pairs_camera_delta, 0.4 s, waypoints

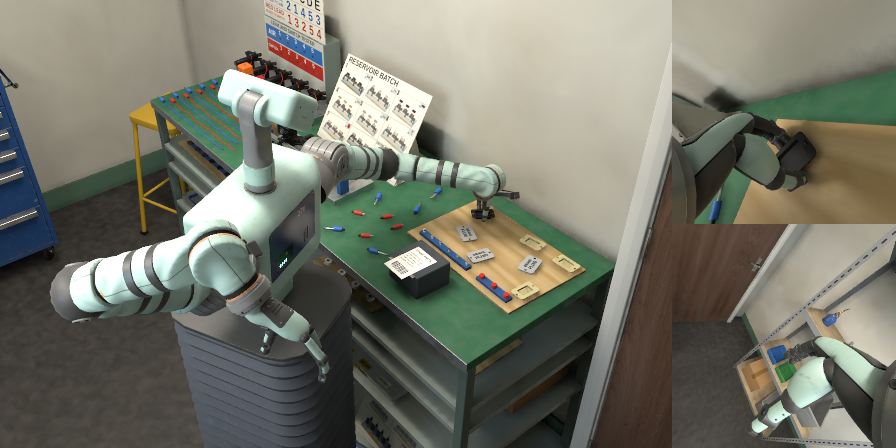R -60 195 1037, 5 79 61, 89 25 -39, 81, tips 13 -10 103, 18 89 104, 3 90 105. L 429 -34 2104, 5 80 60, -2 60 -80, 41, tips 13 -12 105, 20 -65 106, 6 -66 105. Base. Camera 1284, -4 -80 -60

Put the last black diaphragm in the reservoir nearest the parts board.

R: position x=+1 y=+0 z=+0 rotation rx=+0.1 ry=-0.1 rz=+0.2 | L: position x=+0 y=-7 z=-6 grip=-6 thumb thumb_x=+0 thumb_y=-3 thumb_z=+0 index index_x=+0 index_y=+2 index_z=+0 middle middle_x=+0 middle_y=+3 middle_z=+0 | base forward=+1 left=+0 turn_left=+0.0
